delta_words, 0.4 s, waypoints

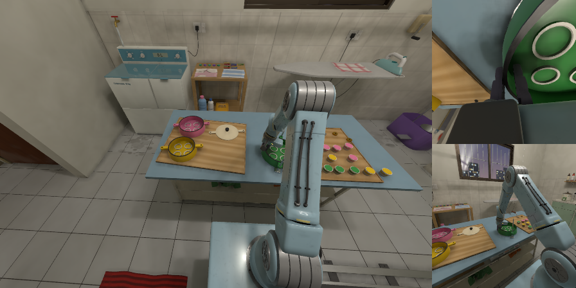R 274 634 552, -13 99 4, 93 14 -33, 15. Base. Camera 674, 0 74 67, 100 0 0

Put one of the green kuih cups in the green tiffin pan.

R right 8 up 42 near 1 tipaway 0 B500500500
